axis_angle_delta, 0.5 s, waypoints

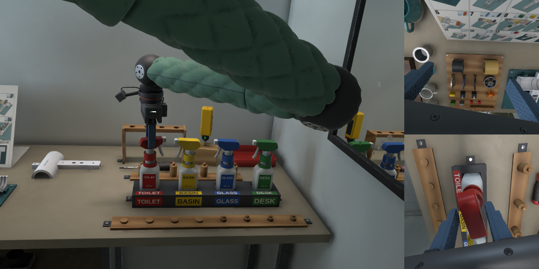R 669 -268 1001, 0 -1 -100, 94 34 -1, 40. L 717 570 1107, 0 0 -100, 0 -100 0, 110. Base. Camera -257 -467 1383, 93 5 -35, 8 -99 7

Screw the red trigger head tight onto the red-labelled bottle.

right position: 0.1 0.1 -0.3; rotation: 0.01 -0.01 -1.00 28.6; gripper: 0.0
left position: 0.0 -0.1 0.1
base: 0.0 0.0 0.0
